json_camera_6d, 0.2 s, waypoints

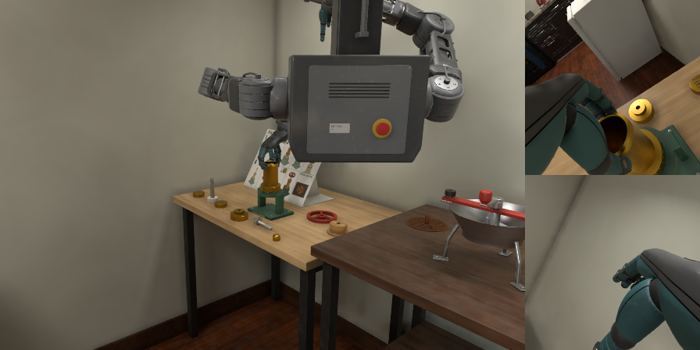R 229 -536 1558, 0 70 72, 20 -70 68, 96, tips 15 -12 123, 21 106 124, 4 106 125, -13 107 122. L 31 -38 1624, 0 97 25, 76 -16 62, 50, tips 15 -13 125, 24 -78 125, 6 -78 125, -10 -42 56. Base. Camera 564, 0 -97 -25
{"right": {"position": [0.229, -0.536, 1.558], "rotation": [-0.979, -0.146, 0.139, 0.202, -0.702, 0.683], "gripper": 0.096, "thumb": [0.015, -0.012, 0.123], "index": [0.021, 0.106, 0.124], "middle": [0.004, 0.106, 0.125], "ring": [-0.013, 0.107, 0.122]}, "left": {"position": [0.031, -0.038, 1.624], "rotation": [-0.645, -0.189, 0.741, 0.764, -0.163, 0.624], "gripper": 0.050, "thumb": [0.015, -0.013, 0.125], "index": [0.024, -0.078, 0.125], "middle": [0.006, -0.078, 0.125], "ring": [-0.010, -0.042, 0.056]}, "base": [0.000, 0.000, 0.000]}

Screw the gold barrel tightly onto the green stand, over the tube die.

{"right": {"position": [0.229, -0.536, 1.558], "rotation": [-0.979, -0.146, 0.139, 0.202, -0.702, 0.683], "gripper": 0.096, "thumb": [0.015, -0.012, 0.123], "index": [0.021, 0.106, 0.124], "middle": [0.004, 0.106, 0.125], "ring": [-0.013, 0.107, 0.122]}, "left": {"position": [0.031, -0.038, 1.624], "rotation": [-0.231, -0.244, 0.942, 0.973, -0.062, 0.223], "gripper": 0.035, "thumb": [0.016, -0.042, 0.119], "index": [0.022, -0.063, 0.123], "middle": [0.006, -0.063, 0.121], "ring": [-0.010, -0.042, 0.056]}, "base": [0.000, 0.000, 0.000]}
